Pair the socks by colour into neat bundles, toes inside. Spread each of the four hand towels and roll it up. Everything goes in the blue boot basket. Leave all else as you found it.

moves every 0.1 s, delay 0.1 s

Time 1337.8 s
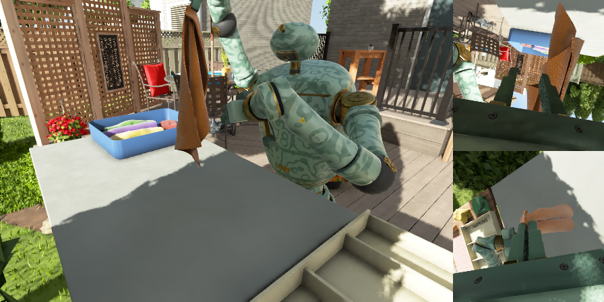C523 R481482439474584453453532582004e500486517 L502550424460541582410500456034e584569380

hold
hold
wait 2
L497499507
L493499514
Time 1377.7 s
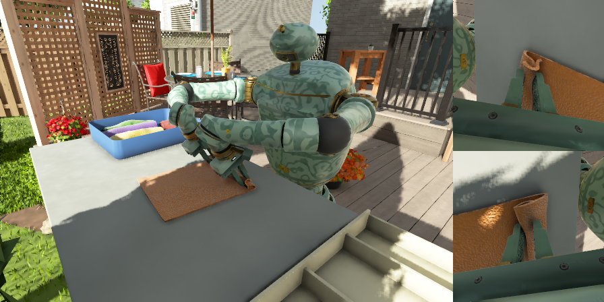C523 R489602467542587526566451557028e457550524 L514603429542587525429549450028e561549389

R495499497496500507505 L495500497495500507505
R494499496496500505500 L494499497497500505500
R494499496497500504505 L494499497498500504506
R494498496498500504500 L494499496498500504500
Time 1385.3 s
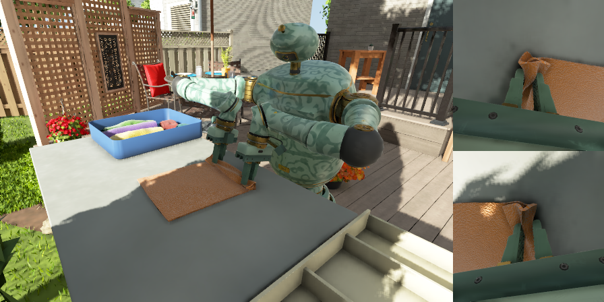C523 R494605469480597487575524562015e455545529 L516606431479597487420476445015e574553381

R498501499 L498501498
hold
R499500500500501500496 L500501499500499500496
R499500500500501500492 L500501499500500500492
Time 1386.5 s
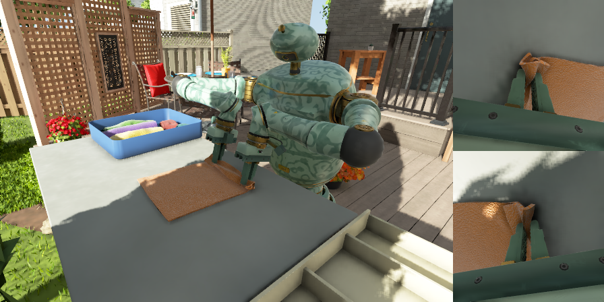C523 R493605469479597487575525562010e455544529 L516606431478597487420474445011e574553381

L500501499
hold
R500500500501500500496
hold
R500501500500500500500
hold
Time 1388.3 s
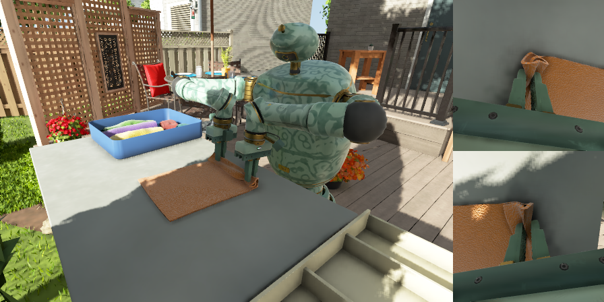C523 R497602472498600499577503564010e455547531 L520603433497600498418496443009e573539383

R507496504507500489500 L507496504507500488500
R504496502507500489500 L504496502507500489500
R501496501507500489500 L501495501507500489500
R499495500507500489500 L500495500507500489500
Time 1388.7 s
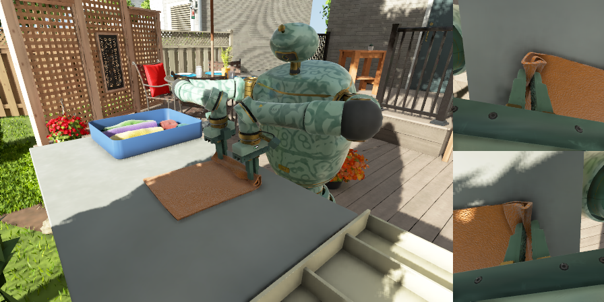C523 R499601473515598509576483563010e455548531 L522602435515599508419517444009e570538384

R499495500507500489500 L500495500507500489500
R499497500506500489500 L499497499507500489500
R499500500506500490500 L498499498506500490500
R498501499506500491500 L498500499506500490500
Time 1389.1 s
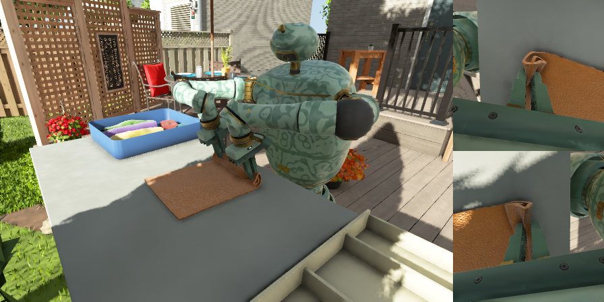C523 R498599473531593519571464561010e455550529 L521600434531593519424536446009e566539386

R497500498506500491500 L498501498506500491500
R494501498505501492500 L495502496505500492500e490515504
R492503496503500495500 L492503495503500494500e491524503
R493504496502500497500 L493504495e493517503
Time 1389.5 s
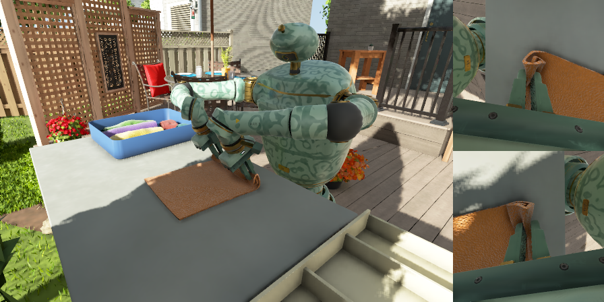C523 R496600471543586526566450557010e456551527 L519601433543586526429550450009e562545388

R495503497501500499500 L495504496500500499500e496509502
R495503498 L496503497e496515502
R494503498500500500510 L495503497500500500510e498523501
R495502497499500502505 L495502496499500502507e500516500
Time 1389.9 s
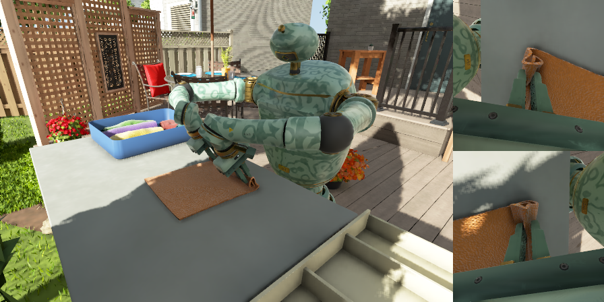C523 R493601470545585527565448556010e456552526 L517602431544585527430552451011e561552389

R496501497497500505511 L496500497497501504511e501505499
R496499497496500506500 L496498498496501506500
R495499497496500506508 L495499498496500506505
R494499497497500505500 L494500497497500505500
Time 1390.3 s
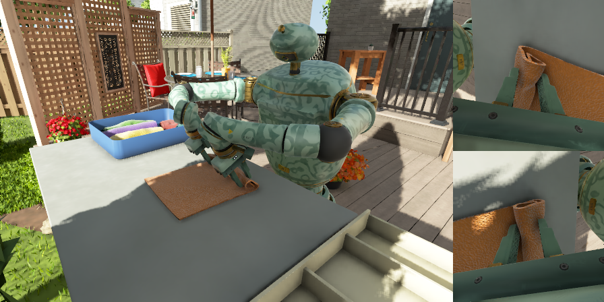C523 R491602468539589524568455558035e456551526 L514603430539589523427545449036e561553389

R494499497498500504505 L494499496497500504504
R493499496498500504500 L494498496497500504500
R493498496497500504505 L494498496498500504505
R493497495496500506500 L493498495497500506500
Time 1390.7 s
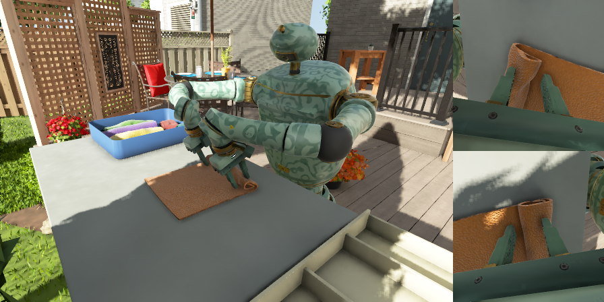C523 R488602467533592520571461560045e456549526 L511602428533592519424538447045e561553389

R492497495496500508500 L492497495495500507500
R494494497495500509500 L494494497494500508500
R497490498494500509504 L497490498494500509504
R498488499494500509500 L499488499495500510500
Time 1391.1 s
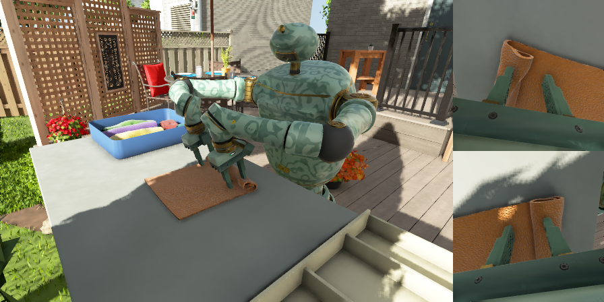C523 R485600465522597514574474562049e456546528 L508601426523596513421526445049e563552387

R499489499494500510500 L499489499494500510500
R504491502493500511500 L504491503493500511500
R510493506492500512504 L510493506492500512504
R513494507492500513500 L512495508492500513500
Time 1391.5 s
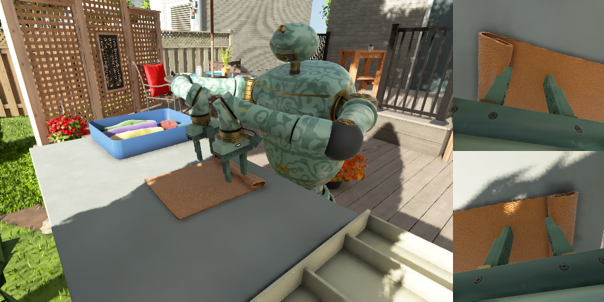C523 R486596465506600503577493563053e455542531 L509596427506600503418507443053e568550384

R512494507493500513500 L512495508493500513500
R512493507493500513500 L512494507492500512500e510500495
R511494507493500512500 L512494507492500511500
R507496504495499507500 L507496505496500507500
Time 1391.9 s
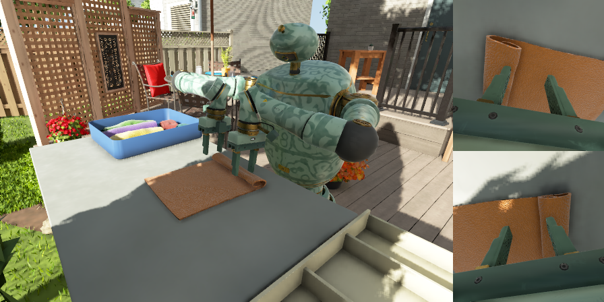C523 R491593468486599492576516563053e456538531 L514594430487599491419484444053e573550382

hold
R500500500500500500500 L500500500500500500500
hold
R502500502 L503500502
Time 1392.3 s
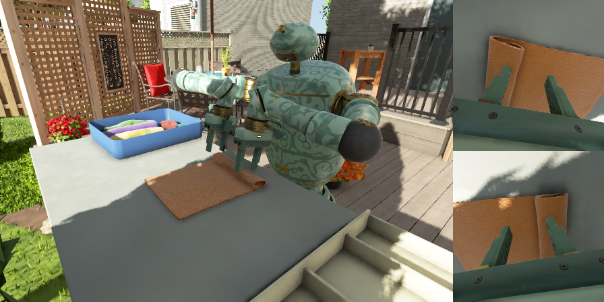C523 R492593469482598489575521563053e456538531 L515593430482598489420479444053e573550382

R509505506 L510506506
R517511510500500501497 L517512511499500501497
R520513511 L521514514
R519513511 L521514514500500501500
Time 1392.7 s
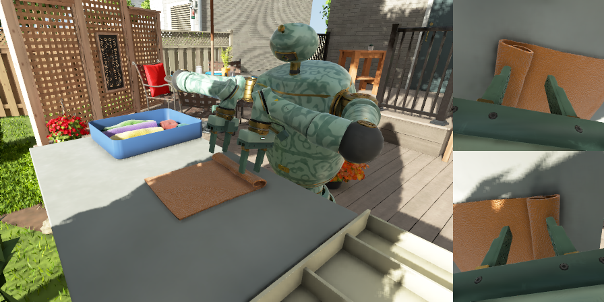C523 R497596472481598489575522563050e456540529 L520597433481598488420478444049e574551381

R512514508 L513514509
R504514503 L504514503
R500513500 L501514500
R500512500500500500495 L500512500499500500495
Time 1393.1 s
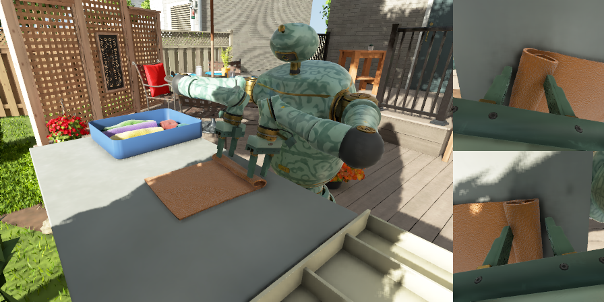C523 R501602474481598489575522563050e456544527 L525604436481597488420477444050e575555381

R500507500499500502500 L500506500499500501500
R499502500499500503494 L498501499499501502494
R498500499499500502500e501494499 L498500498498500503500
R498499498498500502493e501495499 L498500499498500503493
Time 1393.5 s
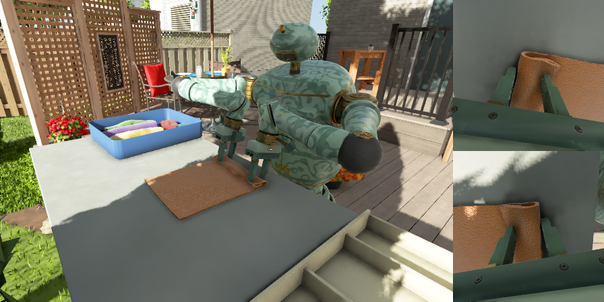C523 R500605474479597488574524562038e456544526 L524606436479597487420475445039e575557381

R497499498498500503500 L497500499
R498500499499500503496 L498500498499500502496
R498500499499500502500 L498500498
R498499499499500501494 L499500499499500502495
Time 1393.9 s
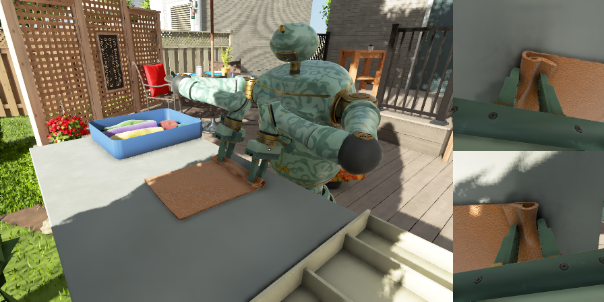C523 R499605473475596486573528562028e457543526 L523606435475596485421471446028e575557381

R498499499499500501500 L498499499499500502500
R498499499499500502495 L499499499499500501494
L499499499499500501500
R499499500499500501500 L498500500499500501500
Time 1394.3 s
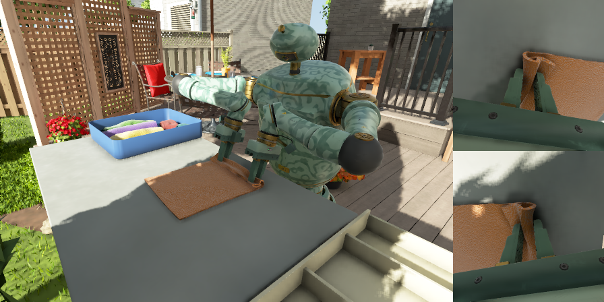C523 R498604473473595484573531561017e457542525 L523605435473595483422468446018e575557381

L499500500
hold
R500500500500500500494 L500500500500500500494
hold
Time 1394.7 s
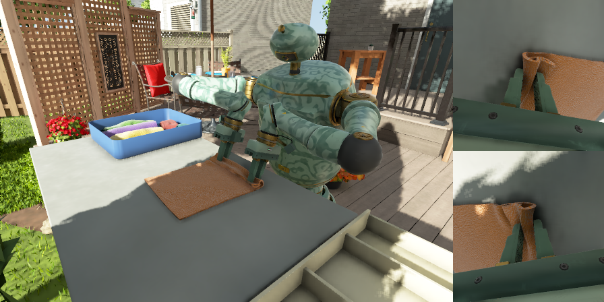C523 R498604473473595483573532561014e457542526 L522605435473595483422467446014e575557381

R499499500500500500494 L500500500500500500494
R499499499 L499499500
hold
hold
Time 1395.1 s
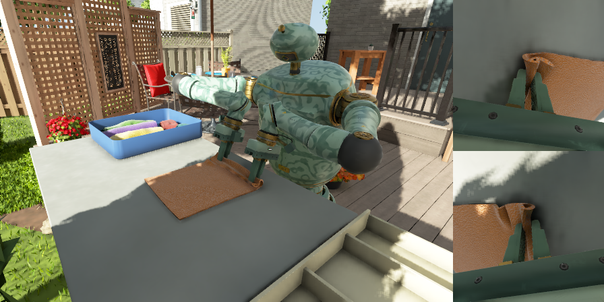C523 R498604472473595483573532561012e457542526 L522605435472595482422467446010e574557381

L500501500
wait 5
R499500500
hold
R500500500
hold
R501500500500500500492 L500501500501500500497
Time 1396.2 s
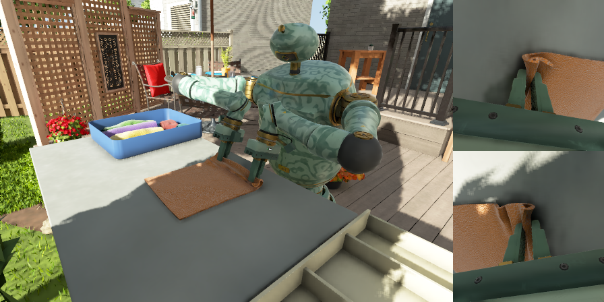C523 R498604472473595483573532561012e457542526 L522605435472595482422467446010e575557381

R502499501503500496500 L502500501503500496497e501503500
R504498503505500492500 L505498503505500492500
R505497504506500490497 L506498504507500490495
R506496504506500490500 L506497504507500490500
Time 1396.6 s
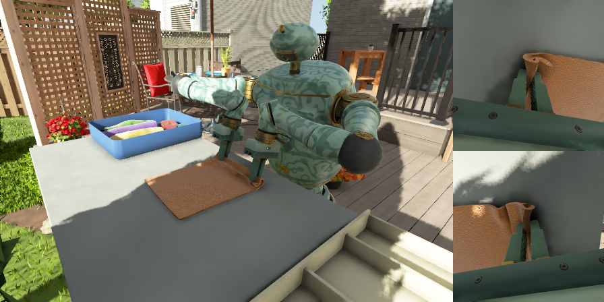C523 R499603473482598489575521563010e456544528 L523604435481598489420478445008e575556381

R506497503506500489500 L506497503507500489500
R505497503507500488500 L505496503508500488500
R504496503508500487500 L504496504508500487500
R504496502508500488500 L504496503508500487500
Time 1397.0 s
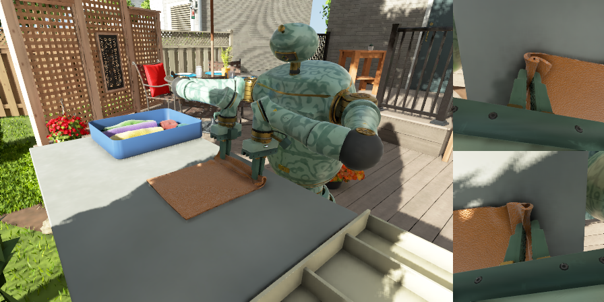C523 R501602474500600500577500564010e455547530 L526603437499600500418499443008e574554381

R503495502507500488500 L503495502508500488500
R501495501507500488500 L501494500508500488500
R500495500507500488500 L500494500508500488500
R500496500508500488500 L499495500507500488500
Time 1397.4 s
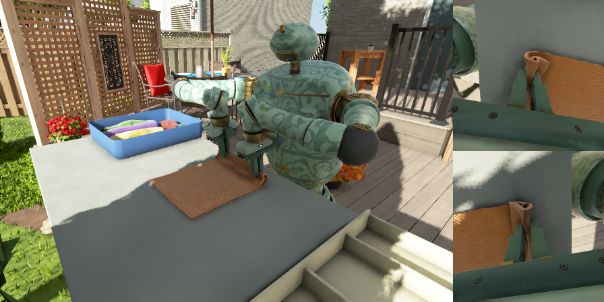C523 R502600475518598511575479563010e455549531 L526601437518598512419521445008e572552382

R499498499507500488500 L499497499507500488500
R497500499507500489500 L498499498507500488500e491503505
R497500498507500490500 L497500498507499489500
R497500498506500490500 L496501498506500490500
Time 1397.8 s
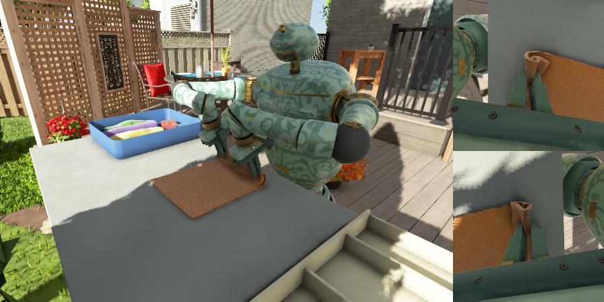C523 R501599474535591522569459559010e455551529 L525600436535591522425541448008e568552384

R494502496505500492500 L494502496505500492500
R491503495504500494500 L491503495504500494500
R491504495502501496500 L492503494502500496500
R493504496 L493503495501500498500
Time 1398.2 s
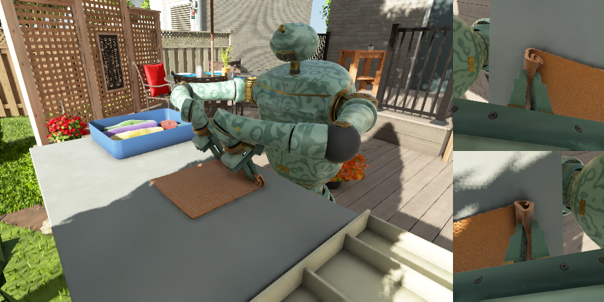C523 R497600472544585527565448556010e456552527 L522601434544585527430552451008e564552387

R494503497500500500500 L494503496
R494503496500500500510 L495503497500500500510
R495502497499500502507 L495502497499500502508
R495501497497500505517 L495501497497500505512
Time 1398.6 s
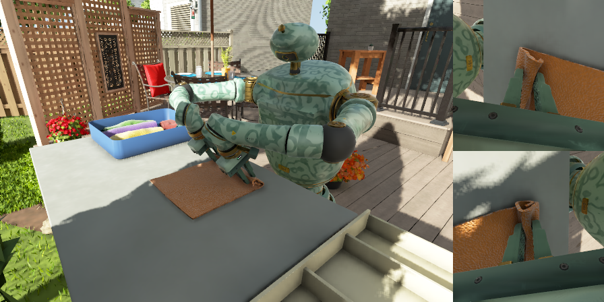C523 R494602470544586527565449556017e456552526 L519603432544586527430552451017e562553388

R496499497496500507500 L495500497496500507500
R496499497496500506507 L495499497496500506511
R494499497497500505500 L495499497496500505500
R493498497498500504505 L494499496497500504505
